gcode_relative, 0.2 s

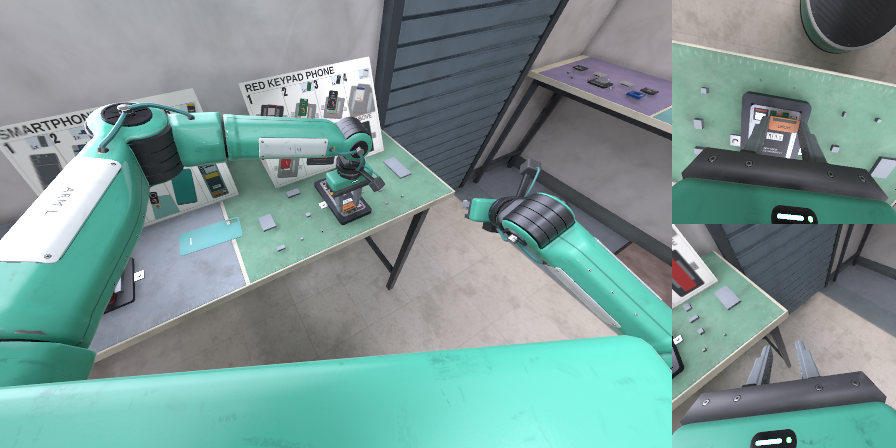R 510 -388 938, 75 -14 -65, -18 -98 1, 34. L 589 -75 882, 0 0 -100, -41 91 0, 43. Base. Camera 130 -8 1387, 61 -4 -79, -7 -100 0

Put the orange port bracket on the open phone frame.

T2 G91 G1 X-1.7 Y-2.2 Z-4.4 A-0.4 B0.1 C-0.5 S41.2
